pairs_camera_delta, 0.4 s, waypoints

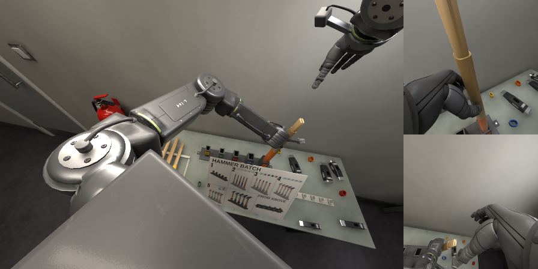R 317 -156 359, 0 57 82, 63 -64 44, 81, tips 13 -10 103, 18 89 104, 3 90 105, -11 90 102, -24 88 86. L 378 37 643, 45 61 65, -26 79 -55, 19, tips 13 -18 105, 13 -61 105, 5 -37 53, -9 -36 47, -18 -35 43. Base. Head 39 55. Camera 835, 0 -57 -82

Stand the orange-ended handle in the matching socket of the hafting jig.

R: position x=+0 y=+0 z=+0 rotation rx=+0.0 ry=+0.0 rz=+0.0 | L: position x=+0 y=+31 z=+42 grip=-15 thumb thumb_x=+1 thumb_y=-13 thumb_z=-3 index index_x=+1 index_y=+12 index_z=-3 middle middle_x=+0 middle_y=+0 middle_z=+0 ring ring_x=+0 ring_y=+0 ring_z=+0 little little_x=+0 little_y=+0 little_z=+0 | base forward=+0 left=+0 turn_left=+0.0
